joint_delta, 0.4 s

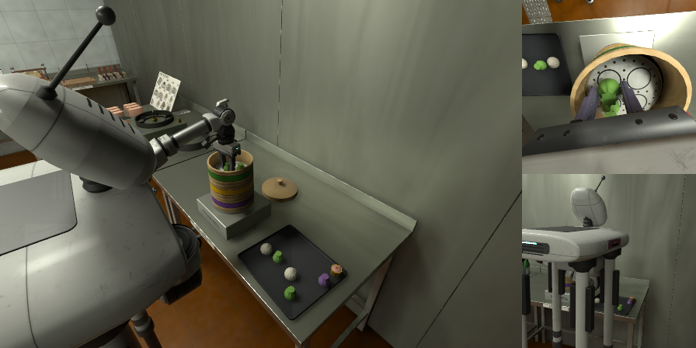R joints -95 106 76 89 74 104 -14, 592 388 288, 0 0 -100, -26 97 0, 40. Torso joints 682. Base. Camera 189 -452 872, 46 69 -56, 83 -56 -1

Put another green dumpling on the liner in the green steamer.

R493481516521515480491499
